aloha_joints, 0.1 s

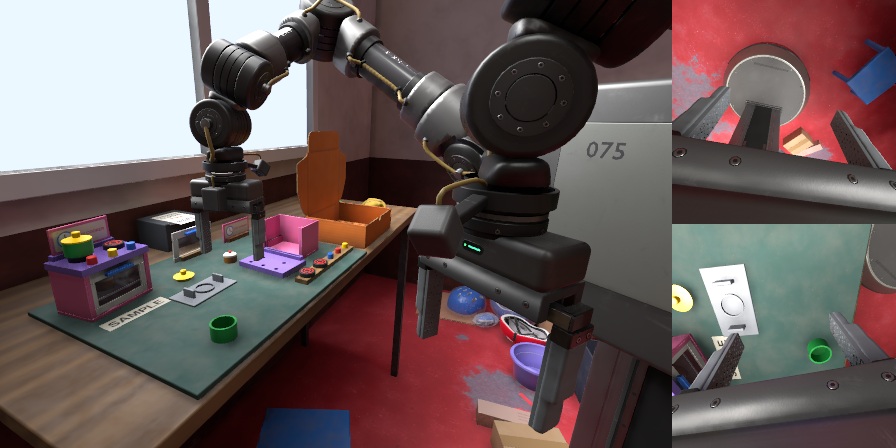R joints -30 134 16 115 -54 25 96, 441 -451 911, 0 0 -100, -71 70 0, 94. L joints 131 -8 -102 122 -53 26 -136, 314 -39 930, 0 0 -100, 0 -100 0, 110. Torso joints 596. Camera 537 125 1122, -44 -85 -28, -89 46 2
[2.291, -0.133, -1.773, 2.121, -0.924, 0.448, -2.381, 1.00, -0.529, 2.344, 0.287, 2.001, -0.943, 0.437, 1.670, 0.85, 0.596]

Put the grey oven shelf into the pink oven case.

[2.290, -0.132, -1.774, 2.121, -0.923, 0.448, -2.382, 1.00, -0.558, 2.358, 0.247, 1.941, -0.905, 0.447, 1.312, 0.85, 0.596]
